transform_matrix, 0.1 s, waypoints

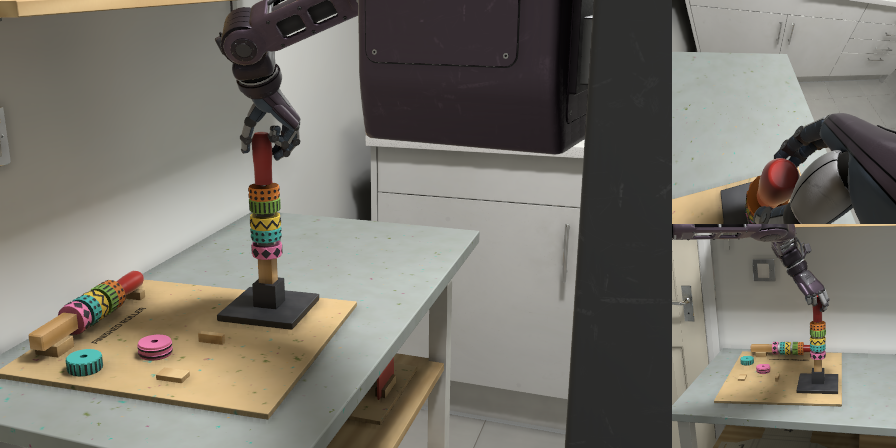R 570 -423 281, 44 3 -90, -46 -85 -25, 40, tips 12 13 104, 20 66 106, 5 66 105, -9 34 53, -19 34 46. Base. Camera -188 607 541, 50 -82 -29, -86 -51 -2
matrix: 0.769 -0.462 0.443 0.570 -0.527 -0.850 0.028 -0.423 0.363 -0.255 -0.896 0.281; gripper: 0.040; thumb: 0.012 0.013 0.104; index: 0.020 0.066 0.106; middle: 0.005 0.066 0.105; ring: -0.009 0.034 0.053; little: -0.019 0.034 0.046
base: 0.000 0.000 0.000

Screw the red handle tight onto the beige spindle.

matrix: 0.958 -0.044 0.285 0.571 -0.112 -0.967 0.228 -0.425 0.266 -0.250 -0.931 0.281; gripper: 0.041; middle: 0.005 0.065 0.105; ring: -0.009 0.035 0.054; little: -0.019 0.034 0.047
base: 0.000 0.000 0.001
